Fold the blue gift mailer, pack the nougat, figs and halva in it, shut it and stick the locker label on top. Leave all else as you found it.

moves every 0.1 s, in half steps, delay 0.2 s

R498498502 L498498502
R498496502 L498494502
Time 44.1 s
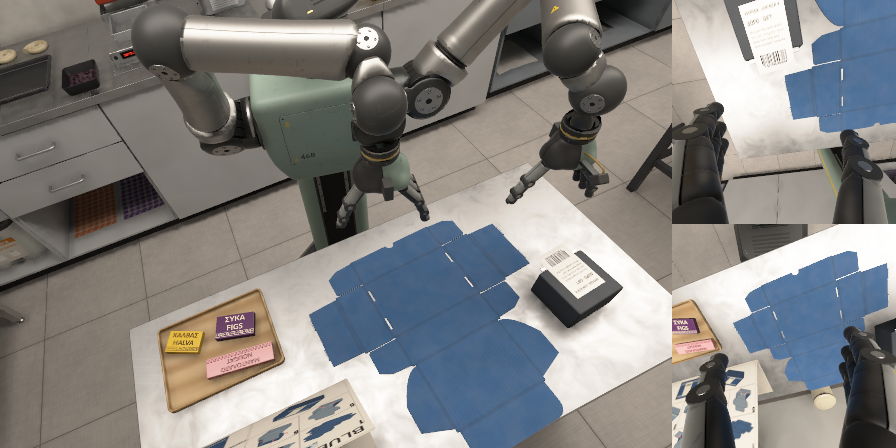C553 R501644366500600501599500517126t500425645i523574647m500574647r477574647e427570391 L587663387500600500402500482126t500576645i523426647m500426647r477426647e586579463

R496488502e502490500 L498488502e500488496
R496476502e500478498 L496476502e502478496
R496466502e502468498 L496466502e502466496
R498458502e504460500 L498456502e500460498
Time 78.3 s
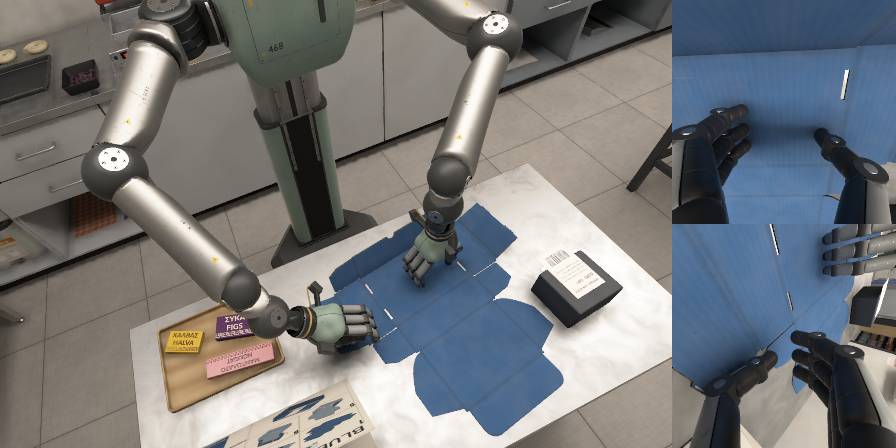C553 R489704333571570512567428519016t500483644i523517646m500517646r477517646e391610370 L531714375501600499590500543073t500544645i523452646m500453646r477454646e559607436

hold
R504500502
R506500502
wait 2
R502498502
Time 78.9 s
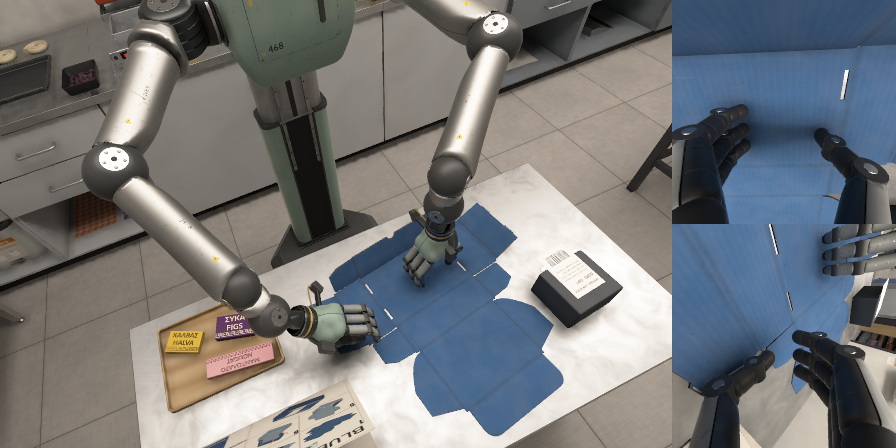C553 R490704333571570512567428519019t500481645i523518647m500518647r477518647e391610370 L531714375501600499590500543074t500544644i523452646m500453646r477453646e559607436

hold
L500508516
L500480516
L502460510t500503500i500501500
L500464504t500503500r500499500
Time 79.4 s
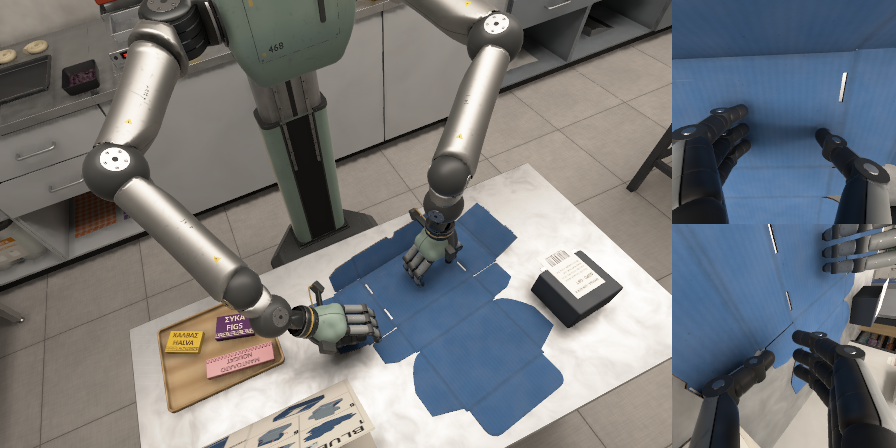C553 R490704332571570512567428518019t500481645i523518647m500518647r477518647e391610370 L531714376500600500590500543076t500546645i523452646m500452647r477453646e559607436

Li500499500
Li500499500
hold
L502500502
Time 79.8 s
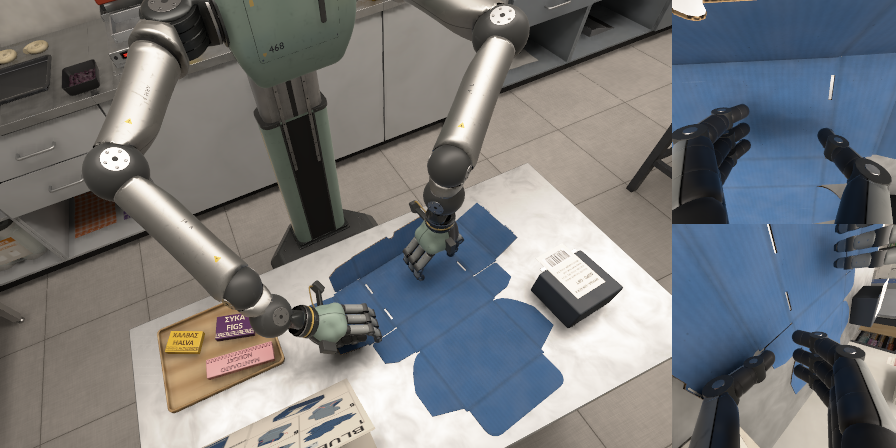C553 R490703333571570512567428519019t500481645i523518647m500518647r477518647e391610370 L531709377501600500590499543078t500549645i523453646m500453647r477453646e561604437

hold
L504500504
L504500504
hold
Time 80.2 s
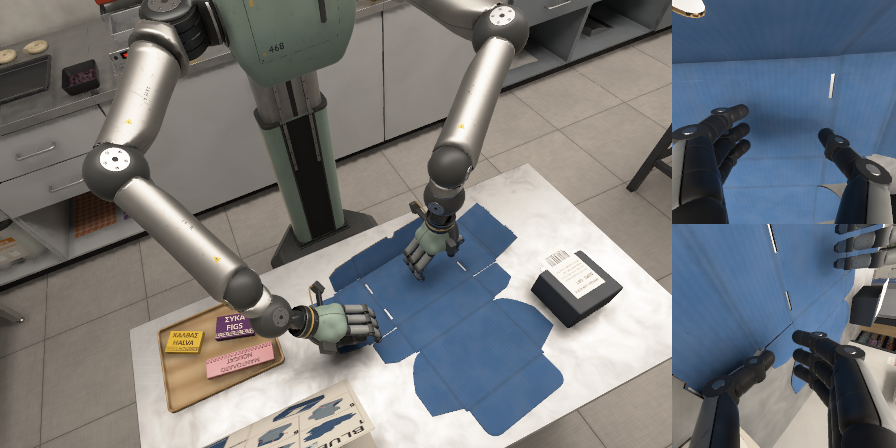C553 R490704332571570512567428519019t500481645i523518647m500518647r477518647e391610370 L531709377501600500590499543079t500549645i523453646m500453647r477453646e561604437

L502500502
hold
hold
B501497502
